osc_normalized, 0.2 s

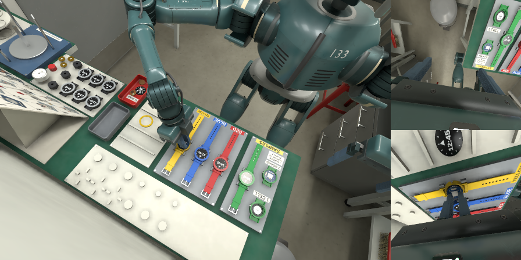R 439 -188 32, -2 33 -94, -100 -4 1, 13. L 343 232 179, 0 0 -100, 0 -100 0, 110. Base. Camera 676 -68 622, -44 -17 -88, -51 85 9

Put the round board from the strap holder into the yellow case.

[0.000, 0.000, -0.034, 0.000, 0.000, 0.000, 0.81, 0.000, 0.000, 0.000, 0.000, 0.000, 0.000, -1.00, 0.000, 0.000, 0.000]
